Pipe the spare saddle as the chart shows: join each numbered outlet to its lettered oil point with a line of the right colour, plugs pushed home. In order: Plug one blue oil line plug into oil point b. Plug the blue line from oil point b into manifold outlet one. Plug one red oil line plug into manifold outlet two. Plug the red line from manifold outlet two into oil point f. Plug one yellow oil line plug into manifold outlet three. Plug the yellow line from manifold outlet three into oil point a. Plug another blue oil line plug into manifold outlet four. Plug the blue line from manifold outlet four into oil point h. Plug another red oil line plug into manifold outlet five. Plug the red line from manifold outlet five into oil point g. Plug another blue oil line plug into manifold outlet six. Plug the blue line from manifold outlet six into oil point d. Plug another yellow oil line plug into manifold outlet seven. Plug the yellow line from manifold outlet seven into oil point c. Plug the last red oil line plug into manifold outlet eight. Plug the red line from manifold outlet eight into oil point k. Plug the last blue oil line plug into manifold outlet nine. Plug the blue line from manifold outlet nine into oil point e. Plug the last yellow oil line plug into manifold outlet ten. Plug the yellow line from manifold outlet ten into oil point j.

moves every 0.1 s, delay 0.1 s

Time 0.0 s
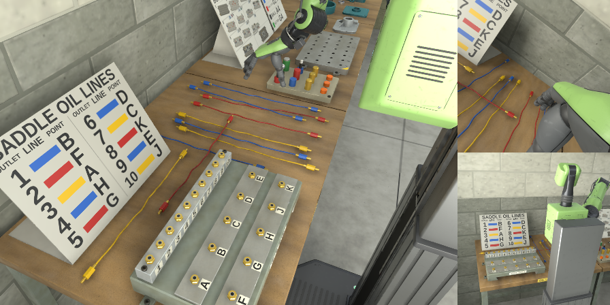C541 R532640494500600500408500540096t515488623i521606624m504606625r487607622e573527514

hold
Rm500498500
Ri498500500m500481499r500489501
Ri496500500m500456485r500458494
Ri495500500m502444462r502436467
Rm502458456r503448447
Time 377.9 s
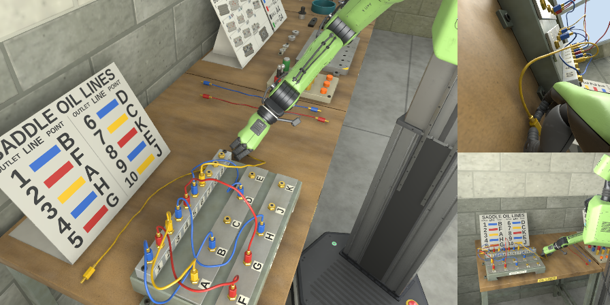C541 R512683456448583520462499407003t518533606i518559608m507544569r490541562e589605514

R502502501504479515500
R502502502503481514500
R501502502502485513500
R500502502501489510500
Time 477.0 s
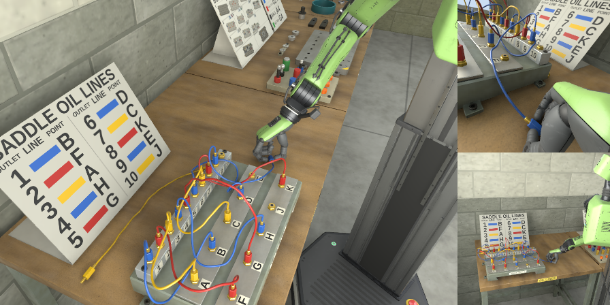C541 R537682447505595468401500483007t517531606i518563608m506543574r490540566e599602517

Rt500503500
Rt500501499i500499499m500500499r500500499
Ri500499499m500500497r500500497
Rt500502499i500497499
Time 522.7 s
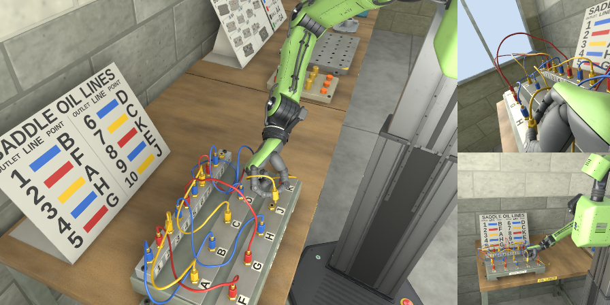C541 R530657388532563429409500459004t520532608i518556609m507546563r490544555e559595494

hold
hold
hold
hold
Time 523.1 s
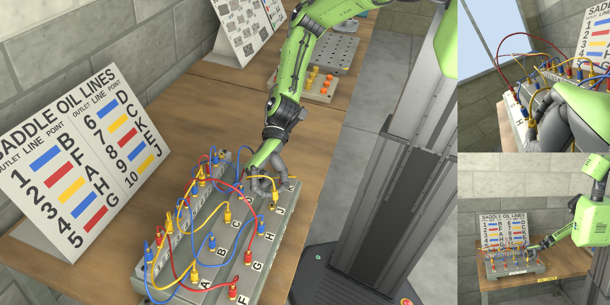C541 R530657388532563429409500459004t520532608i518556609m507546563r490544555e559595494

R500500500504498505500
R499501500507496509500
R499500501509495511500
R499500501508495511500
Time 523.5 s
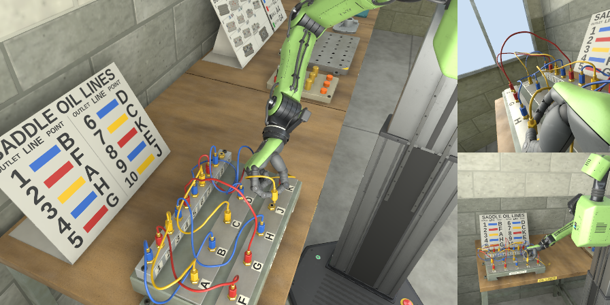C541 R530657389528570434410495456004t520532608i518556609m507546563r490544555e558594494

R500503501505497507500
R500505500502501502500
R500506500500502500500
R500505500500502500500
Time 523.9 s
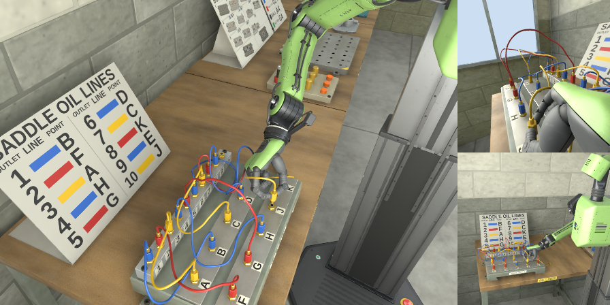C541 R530659389524576440412491454004t520532608i518556609m507546563r490544555e559595494

R500506500500502500500
R500507500500502500500
R501508500500502500500
R501509501500502500500t499513492i503485491r500499500
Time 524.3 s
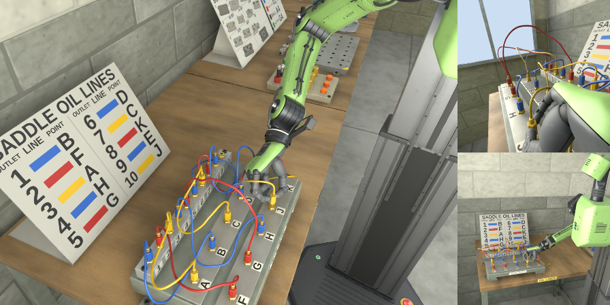C541 R530662389522576439411490456004t520532608i518556609m507546563r490544555e562598493

R500510502500502500500t500515491i504483490
R500510503t500517490i504481488
R500510503501502500500t499519488i504479486
R500511503t499521487i505478484
